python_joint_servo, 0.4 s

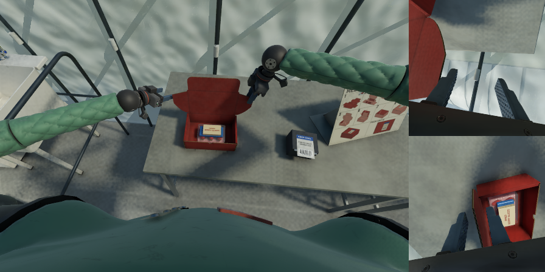R joints 70 50 -89 110 79 -71 -29, 694 -169 212, -2 21 -98, -100 1 2, 30. L joints 35 61 -65 116 21 -26 43, 727 225 183, 70 -50 -51, 58 82 -1, 60. Torso joints 909. Base. Head 3 60. Camera 131 5 831, 50 3 -87, 6 -100 0
right.servo_j([1.214, 0.866, -1.547, 1.927, 1.382, -1.242, -0.510])
right.gripper.move(0.030)
left.servo_j([0.613, 1.058, -1.132, 2.025, 0.363, -0.447, 0.745])
left.gripper.move(0.060)
torso.move(0.909)
base.move(0.000, 0.000, 0.000)
head.move(0.056, 1.042)

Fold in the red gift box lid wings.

right.servo_j([1.214, 0.860, -1.566, 1.921, 1.370, -1.226, -0.505])
right.gripper.move(0.000)
left.servo_j([0.600, 1.050, -1.122, 2.040, 0.342, -0.464, 0.757])
head.move(0.054, 1.041)
